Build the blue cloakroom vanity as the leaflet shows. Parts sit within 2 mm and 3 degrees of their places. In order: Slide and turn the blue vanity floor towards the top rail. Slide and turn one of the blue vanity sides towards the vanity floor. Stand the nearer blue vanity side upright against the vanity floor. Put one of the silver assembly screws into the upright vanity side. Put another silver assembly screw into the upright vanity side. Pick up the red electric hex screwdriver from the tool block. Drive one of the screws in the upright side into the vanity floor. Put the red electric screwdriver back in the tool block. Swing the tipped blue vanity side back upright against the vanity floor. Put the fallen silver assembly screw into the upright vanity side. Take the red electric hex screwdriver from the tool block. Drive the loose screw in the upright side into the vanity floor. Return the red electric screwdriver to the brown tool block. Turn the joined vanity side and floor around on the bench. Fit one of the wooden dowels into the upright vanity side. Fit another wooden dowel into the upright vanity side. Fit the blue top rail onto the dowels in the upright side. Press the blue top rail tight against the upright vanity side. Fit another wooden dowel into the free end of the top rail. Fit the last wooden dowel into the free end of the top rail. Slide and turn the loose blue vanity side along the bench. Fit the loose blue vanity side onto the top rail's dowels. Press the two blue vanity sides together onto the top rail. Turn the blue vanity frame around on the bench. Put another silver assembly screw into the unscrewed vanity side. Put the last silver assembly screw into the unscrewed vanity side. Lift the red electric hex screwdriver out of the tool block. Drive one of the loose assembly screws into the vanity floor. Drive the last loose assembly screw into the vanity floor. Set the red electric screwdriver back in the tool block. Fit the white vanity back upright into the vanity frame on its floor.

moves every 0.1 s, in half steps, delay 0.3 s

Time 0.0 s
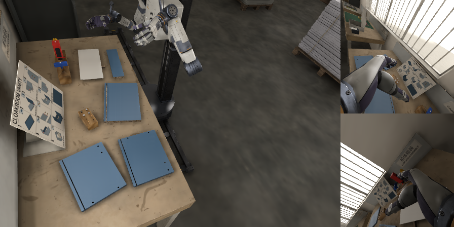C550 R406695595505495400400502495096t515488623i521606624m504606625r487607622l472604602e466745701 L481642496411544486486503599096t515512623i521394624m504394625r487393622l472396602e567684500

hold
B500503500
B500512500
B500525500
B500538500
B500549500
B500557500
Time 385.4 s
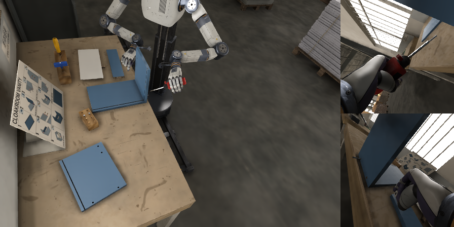C550 R466740542484589457468454417000t521545581i517548624m506544574r490540566l478539560e418712638 L547715473532573440531552580003t515465622i521440624m504453621r487446622l472442608e617687555

L515584561517478527500e504524533
L508582566517478527500e501526535
L502580567517480527500e499528536
L494578573518480529500e496530538
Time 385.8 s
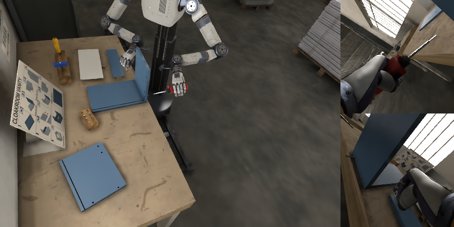C550 R465740542482588457466453418000t521545581i517548624m506544574r490540566l478539560e419712638 L552733484526585453509546588003t515465622i521440624m504453621r487446622l472442608e619691562

L489574573520482528500e495530536
L483572575519482526500e491532539
L479570572518484524500e489530538
L480556562516486521500e490524533
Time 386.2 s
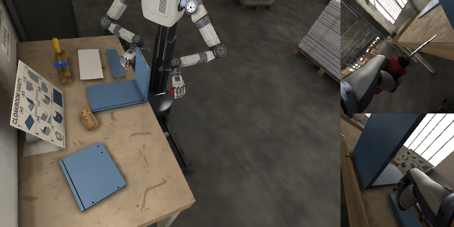C550 R465740542482588457466453418000t521545581i517548624m506544574r490540566l478539560e419712638 L552750499514594467487534593003t515465622i521440624m504453621r487446622l472442608e619697569

L486538545511490514500e493516523
L493520523507494507500
L498506508
Lt502476491l500503499
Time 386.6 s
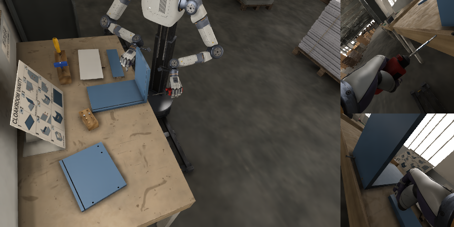C550 R465740542482588457466453418000t521545581i517548624m506544574r490540566l478539560e419712638 L548763512502598479473520594003t515465622i521440624m504453621r487446622l472442608e617702576

hold
hold
R492500484500494500500 L494500499500502500500
R485502462503486501500 L487502499499502503500
R475506435503476498500e462468467 L483502499
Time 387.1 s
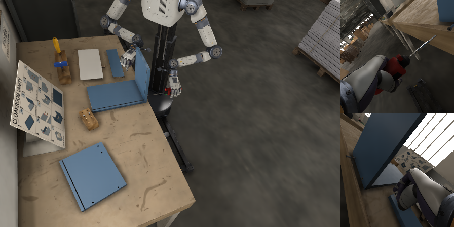C550 R465740542482588457466453418000t521545581i517548624m506544574r490540566l478539560e419712638 L548765515500598481471518594003t515465622i521440624m504453621r487446622l472442608e617703576

R471508421504468495500e454456458 L482502497499502503500
R470506412505464492500 L483502496
R475502412504462491500 L486502497498502501500
R480498413500462488500 L491500501
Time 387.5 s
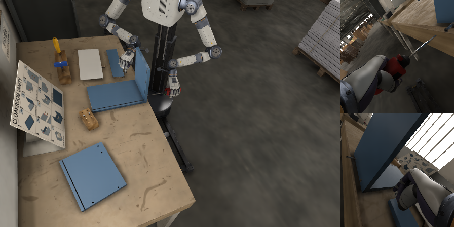C550 R462741533488589456476455414000t521545581i517548624m506544574r490540566l478539560e412707632 L545765514499598481472518594003t515465622i521440624m504453621r487446622l472442608e615704576

R482496412497462488500
R487496409495466489500e486446433
R489496400494468490500
R493498396495474496500
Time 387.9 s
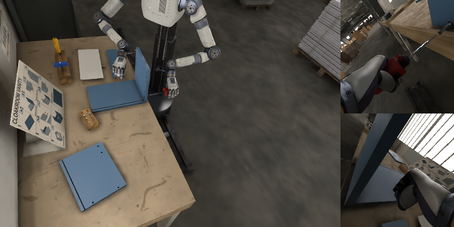C550 R458742515505590457496457410000t521545581i517548624m506544574r490540566l478539560e406697623 L543766514498598480473518594003t515465622i521440624m504453621r487446622l472442608e614705576

R495504392497482502500
R497510395499494513500
R498520404500504519500
R500528436501508516500
